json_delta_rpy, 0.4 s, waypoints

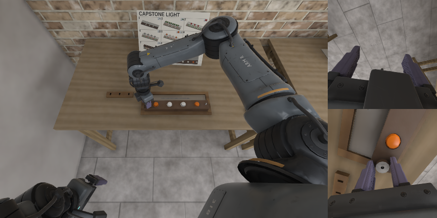R 507 -290 895, 0 -1 -100, -95 32 0, 34. L 340 120 1077, 0 0 -100, 20 -98 0, 94. Base. Head -52 63. Camera 199 -50 1569, 28 -36 -89, -79 -62 0

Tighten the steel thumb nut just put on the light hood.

{"right": {"position": {"x": 0.4, "y": 0.4, "z": 0.6}, "rotation": {"roll": 0.4, "pitch": 0.2, "yaw": 47.5}}, "left": {"position": {"x": 0.1, "y": 0.1, "z": 0.5}, "rotation": {"roll": 0.3, "pitch": -0.2, "yaw": -0.5}}, "base": {"forward": 0.1, "left": 0.0, "turn_left": 0.0}, "head": {"pan": 1.0, "tilt": -0.1}}
